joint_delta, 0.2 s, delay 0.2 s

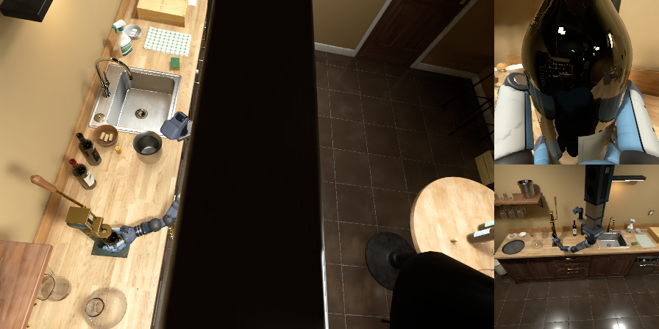R joints -27 38 46 35 5 139, 697 147 140, 99 -14 0, -10 -70 -71, 56, tips 0 -42 144, 28 5 142, 4 30 142, -31 -2 142. Torso joints 432. Base. Camera 494 634 1793, -36 -29 -89, -84 51 18

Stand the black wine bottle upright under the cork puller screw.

R500507482500503503501t500499500i501500501m499501500r499500500 B500500500
